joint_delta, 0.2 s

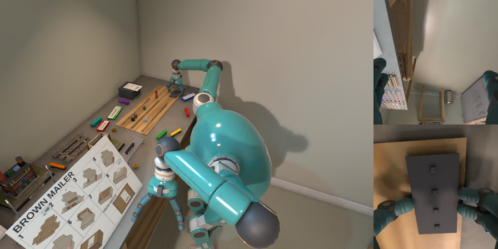R joints 112 138 -109 88 -73 76 -5, 216 -704 11, 0 0 -100, -90 44 0, 54, tips 0 -36 134, 12 35 134, -12 35 134. L joints 57 129 3 138 -64 104 -145, 299 382 207, 12 47 -88, -96 27 1, 126, tips 0 75 145, 12 -74 147, -12 -74 147. Torso joints 388. Base. Camera 273 717 866, -9 -77 -63, -100 6 6

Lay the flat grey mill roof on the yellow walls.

R499499500502497498499494t500504498i500497500m500497500 L498501502500500500500500 B500500500
